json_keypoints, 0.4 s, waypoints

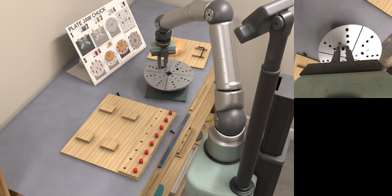R 442 -321 100, -1 0 -100, -82 -57 1, 17. Base. Camera -130 1112 1205, 32 -70 -65, -91 -42 0
{"arm": {"points": [442.6, -320.4, 220.2, 457.1, -310.5, 100.1, 426.8, -331.3, 100.3]}, "base": [0.0, 0.0, 0.000]}

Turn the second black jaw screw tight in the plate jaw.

{"arm": {"points": [442.0, -320.6, 220.2, 450.2, -315.2, 100.2, 433.6, -326.4, 100.2]}}
